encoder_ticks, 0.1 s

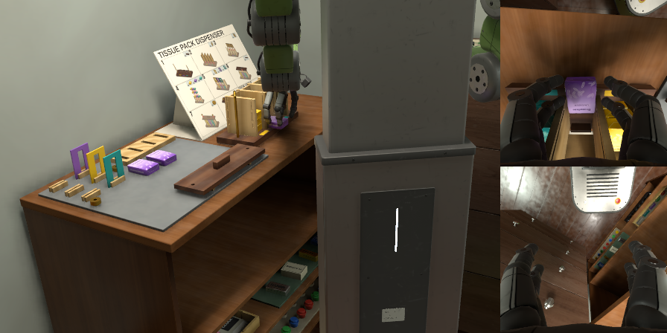R joints -17 -56 54 114 120 147 48, 261 -143 149, 0 0 -100, 0 100 0, 126, tips 18 -74 147, 18 74 147, -18 74 147, -18 -74 147. L joints -6 21 4 77 133 122 111, 560 167 58, 5 8 -100, -84 53 0, 58, tips 18 37 146, 18 -37 147, -18 -37 147, -18 37 147. Torso joints 765. Base. Camera -1165 266 672, 91 0 -41, -3 -100 -7
1855,1409,2667,3346,3419,3721,2590,126,18,-74,147,18,74,147,-18,74,147,-18,-74,147,1978,2281,2093,2920,3560,3437,3310,58,18,37,146,18,-37,147,-18,-37,147,-18,37,147,765,0,0,2048

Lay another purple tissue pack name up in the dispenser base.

1854,1408,2666,3348,3419,3721,2591,126,18,-74,147,18,74,147,-18,74,147,-18,-74,147,1985,2203,2128,3002,3530,3497,3230,36,18,25,146,18,-25,147,-18,-25,147,-18,25,147,765,0,0,2048
